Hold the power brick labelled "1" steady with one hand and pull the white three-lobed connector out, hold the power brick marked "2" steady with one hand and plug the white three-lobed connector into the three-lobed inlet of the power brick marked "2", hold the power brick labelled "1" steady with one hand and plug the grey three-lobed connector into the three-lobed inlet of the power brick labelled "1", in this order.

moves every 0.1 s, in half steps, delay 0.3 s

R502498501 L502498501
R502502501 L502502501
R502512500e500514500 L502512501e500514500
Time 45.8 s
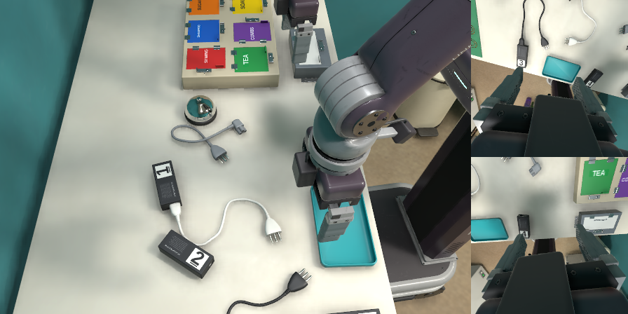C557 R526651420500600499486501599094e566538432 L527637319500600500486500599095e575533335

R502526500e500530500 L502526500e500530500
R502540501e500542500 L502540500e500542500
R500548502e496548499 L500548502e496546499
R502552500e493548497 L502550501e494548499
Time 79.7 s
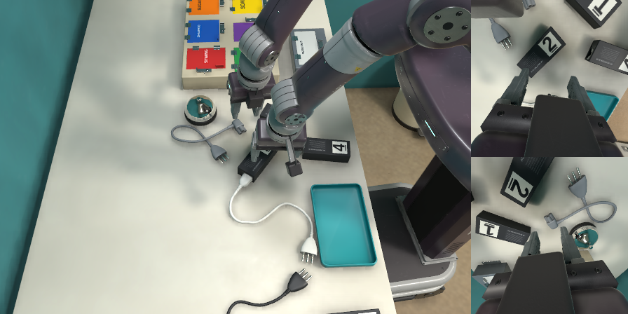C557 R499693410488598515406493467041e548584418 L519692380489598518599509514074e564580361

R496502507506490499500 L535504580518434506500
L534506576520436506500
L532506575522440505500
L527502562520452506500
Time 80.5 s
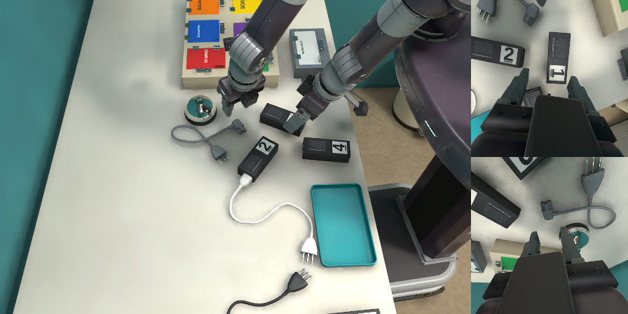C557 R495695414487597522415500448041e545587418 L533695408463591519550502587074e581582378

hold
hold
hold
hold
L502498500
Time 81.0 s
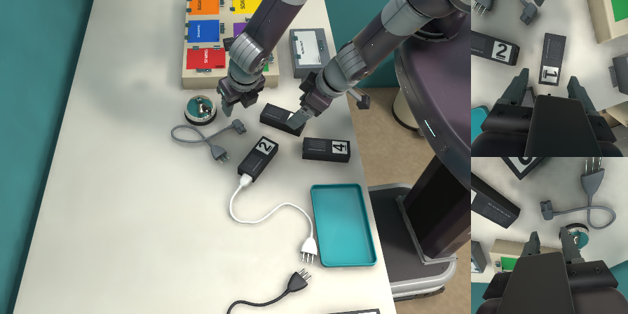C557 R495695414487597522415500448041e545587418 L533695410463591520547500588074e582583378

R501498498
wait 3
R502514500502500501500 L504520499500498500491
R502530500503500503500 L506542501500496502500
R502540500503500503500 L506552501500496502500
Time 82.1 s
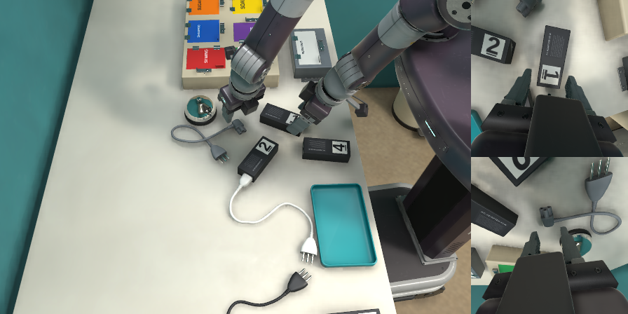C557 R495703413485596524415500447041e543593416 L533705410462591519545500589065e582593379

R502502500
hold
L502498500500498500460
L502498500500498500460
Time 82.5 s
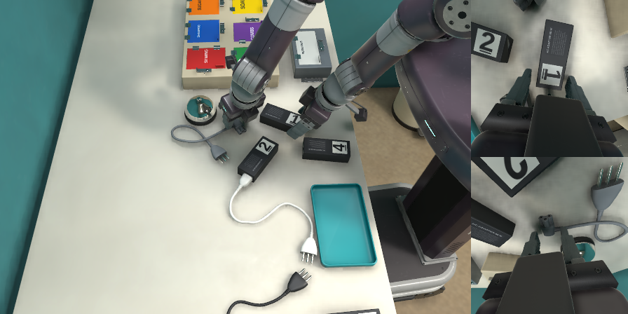C557 R495707413485596525415500447041e542596415 L534706410462591519545500589065e583594378

L502500500500500500460
L502500500500500500490
L502500500500500500490
L502500500500500500490
R502498500500500500460
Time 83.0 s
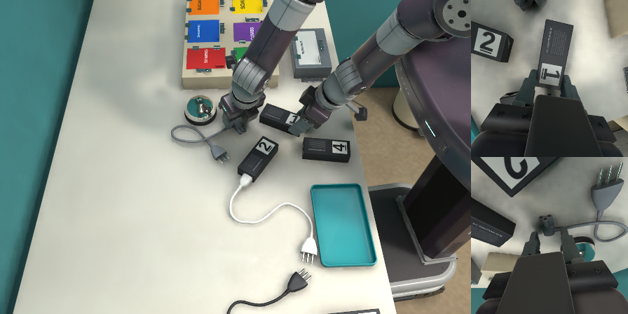C557 R495707413485596525415500447041e542596415 L534706410462591519544500590046e583594379

hold
hold
hold
hold
hold
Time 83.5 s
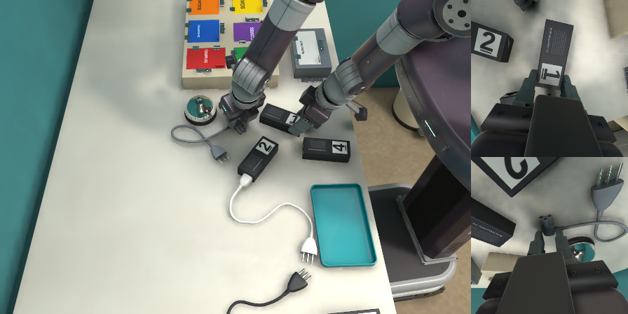C557 R495707413485596525415500447022e542596415 L534706410462591518544500590046e583594379

R502500500500500500510
R502500500500500500509
hold
hold
hold
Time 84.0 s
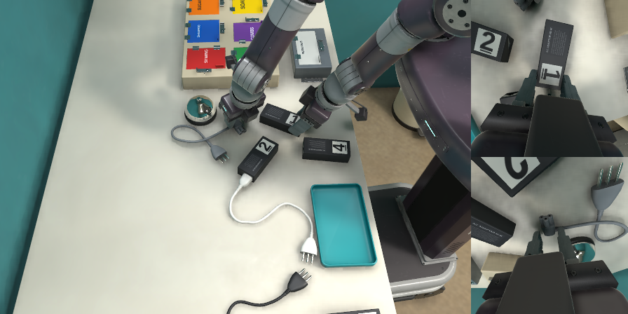C557 R495707413485596525415500447030e542596415 L534706410462591518544500590046e583594379

R502500500
hold
hold
R500498500500500500470
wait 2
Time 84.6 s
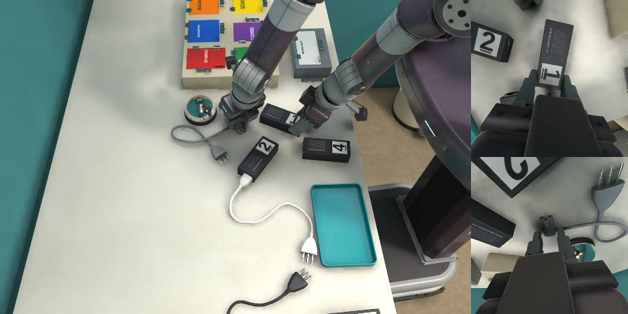C557 R495707413485596525415500447030e542596415 L534706410462591518544500590046e583594379

hold
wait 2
R502480501500496502500
R506464507499490502500
R511472520498472500500
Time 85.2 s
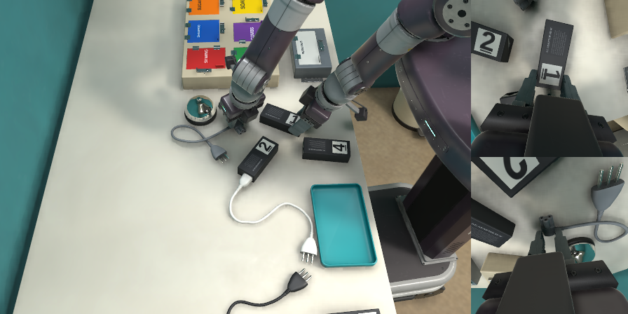C557 R495707413485596525415500447022e542596415 L534706410462591518544500590046e583594379

R516488535499454502500
R518496541499444504500
R520500541499444506500
R519510528501458504500
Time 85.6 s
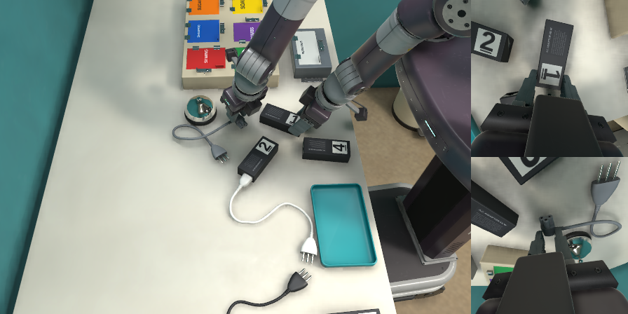C557 R496702416480596522424499435022e545589419 L534706410462591518544500590046e582594379

R518518514500474502500
R517514502500486502500
R519506493
hold
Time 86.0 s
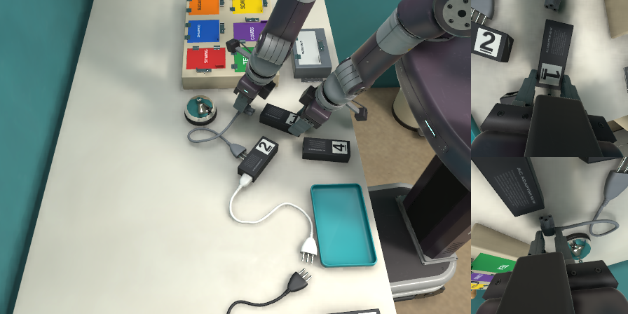C557 R500704424470595513451496413022e548588426 L534706410462591518544500590046e582594379

hold
hold
R506498499
R508498498
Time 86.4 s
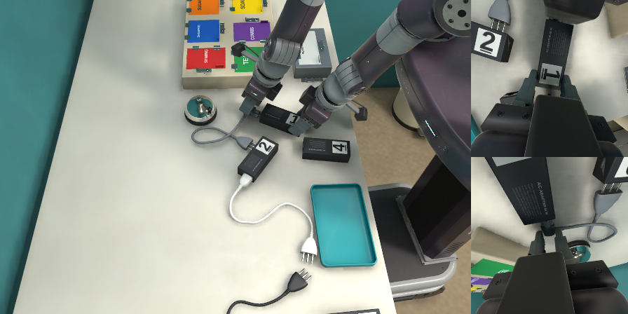C557 R502705423469594512455496411022e550589425 L534706410462591518544500590046e582594379

R510498498
R509498496
R511498493
R509500496
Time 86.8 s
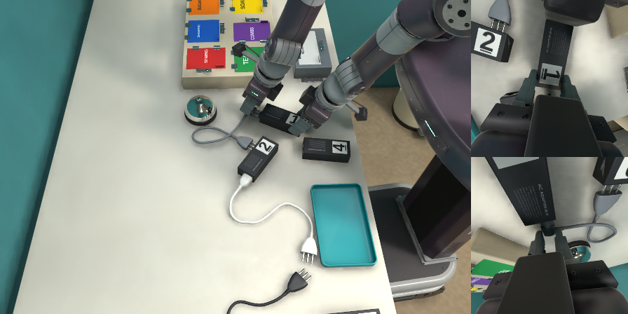C557 R503706423469594512454496411022e550589425 L534706410462591518544500590046e582594379

R511500495
R513500495
R511500495
hold
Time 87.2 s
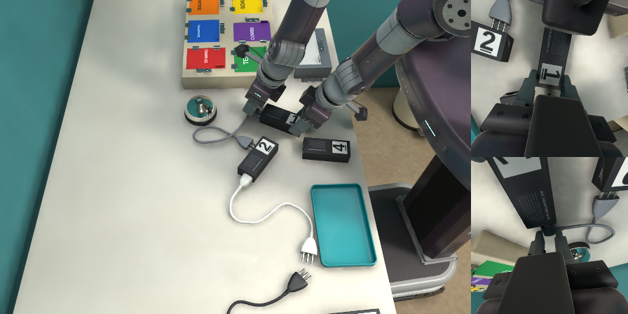C557 R504705422469594512454496411022e552589425 L534706410462591518544500590046e582594379

hold
R511498495 L497500503
R517498492 L493500504
R519500492 L491500506
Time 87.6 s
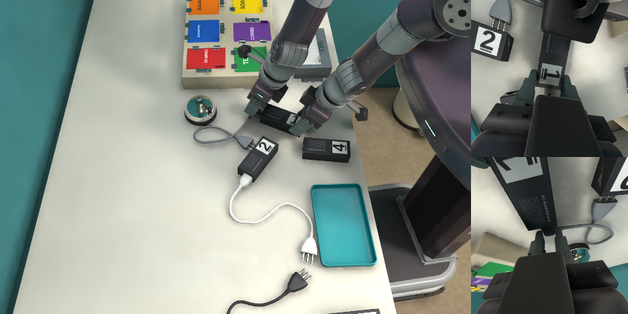C557 R505706422468594512454496411022e552589425 L534706410462591518544500590046e583594379

R521502491 L489500507
R524502488 L488500509
R528502487 L484500510
hold
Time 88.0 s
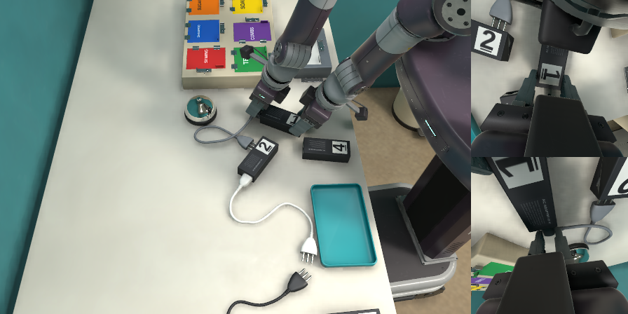C557 R506705421467594513454496411022e554589424 L534706410463591518544500590046e582593379

hold
R514502497 L487500507
R508502500 L491500506
R501502504 L495500503
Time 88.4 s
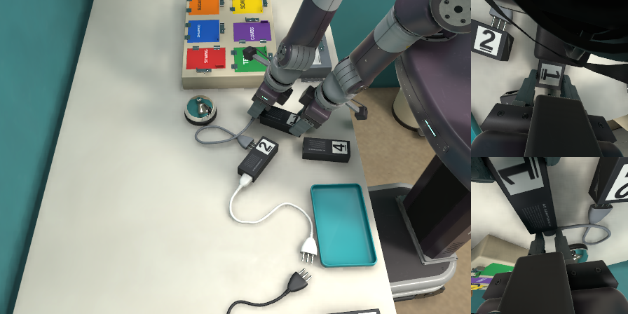C557 R507705420466593513454496411022e556589423 L534706410464592517544500590046e581593380

R495500505 L499500502
R493500506
L500500500501500504500
L502500500
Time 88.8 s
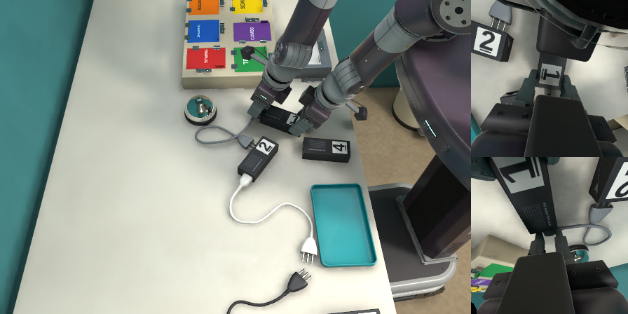C557 R507705421469594511454496411022e553588424 L534706410463591518545500589046e581593379

hold
R499500502500500502518
hold
hold
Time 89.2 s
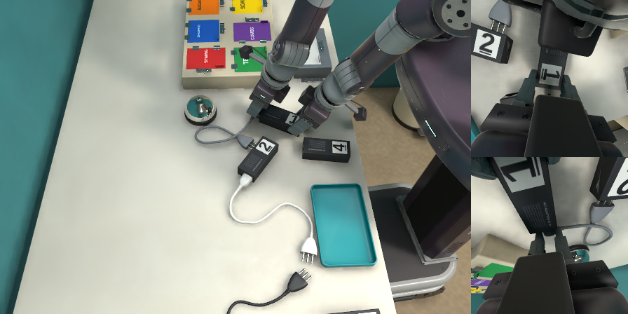C557 R507705421470595511454496411022e552588424 L533706410463591519545500589046e582594379

hold
L504500499500500502518
hold
hold
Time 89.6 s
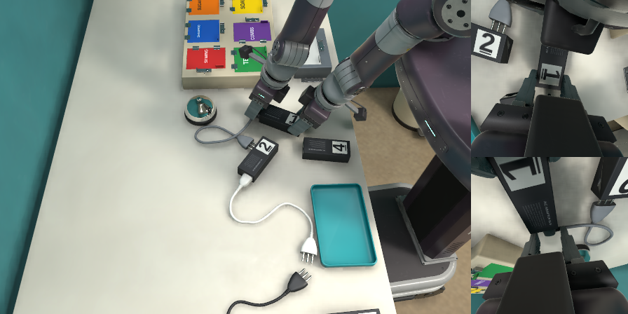C557 R506706422469594511454496411040e553589425 L534706410462591519545500589046e582594379

hold
R500494500
R500480498
R502464500 L500494500
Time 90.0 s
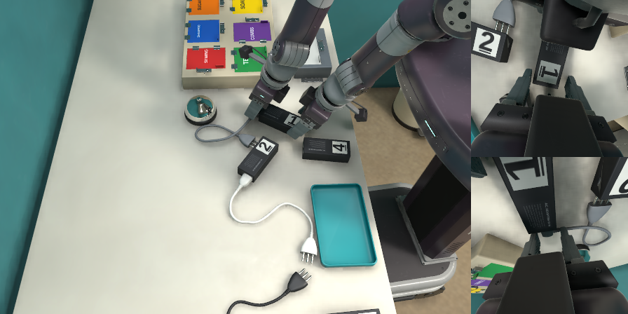C557 R506706422469594511454496411040e553589424 L534706410462591519545500589064e583594378

R502444500 L500478500
R502430501 L502458500
R504424507 L504438499
R503428514 L509428496
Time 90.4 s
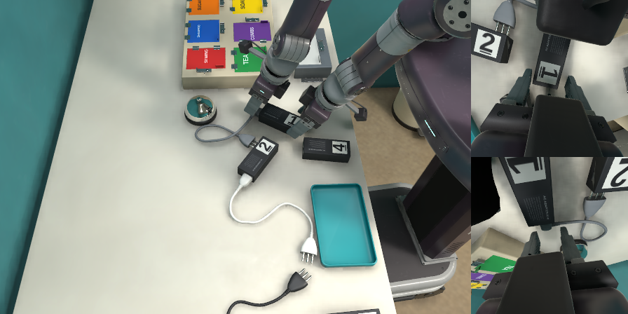C557 R506698422469594511454496411040e554582425 L534704410462590519545500589064e583593378

R504440516 L523426486
R503456514 L536430477
R502474508 L538442477
L532460480
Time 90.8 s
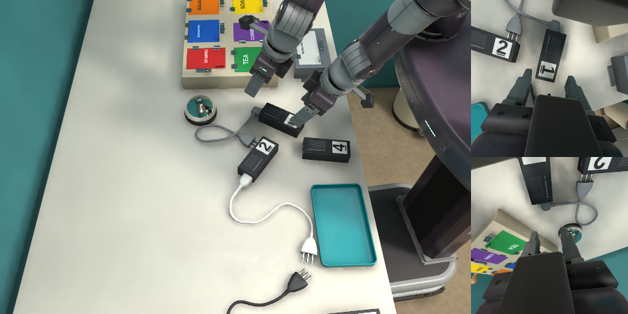C557 R507685423469594511455495411040e558572427 L535692410462590519545500589064e584582378

L518480488
hold
hold
hold
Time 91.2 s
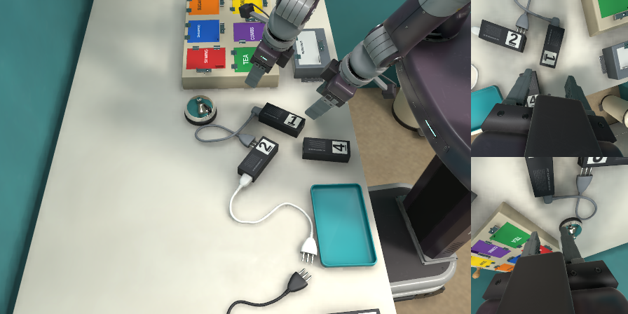C557 R507681425469594511455496411040e560568429 L542681405461590519545500589064e591570373

L504498499
hold
hold
hold
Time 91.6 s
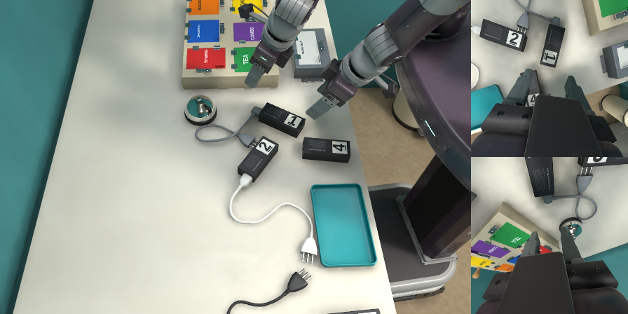C557 R507681425469594511454496411040e560568429 L542681405462590519545500589064e591569373

hold
hold
hold
hold
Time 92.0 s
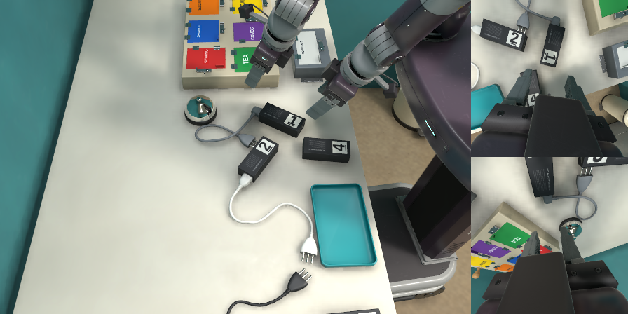C557 R507681425469594511454496411040e560568429 L542681405462590519545500589064e591569373

hold
hold
hold
hold
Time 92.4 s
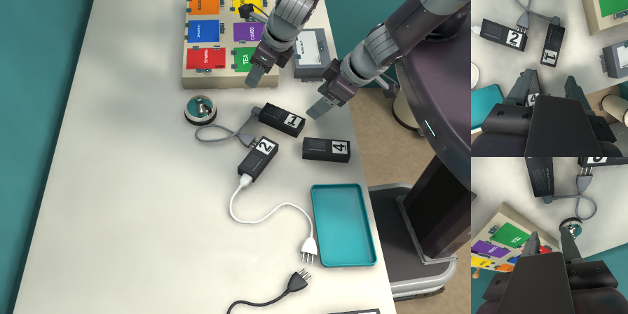C557 R507681425469594511454496411040e560568429 L542681405462590519545500589064e591569373

done
